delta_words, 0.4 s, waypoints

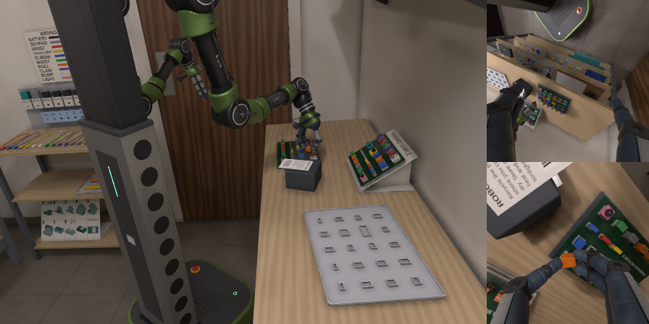R 209 589 1285, -3 100 5, -64 -6 76, 15, tips 0 -16 144, 12 16 146, -12 16 146. L -221 408 1569, 36 88 -31, -6 36 93, 126, tips 0 75 145, 12 -74 147, -12 -74 147. Base. Camera 679, -4 44 90, 99 10 0

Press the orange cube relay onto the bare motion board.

R left 20 down 12 away 44 tipnear 1 ccw 39 close 15t500509497i500492497m500492497 L right 0 tipaway 0 B500500500
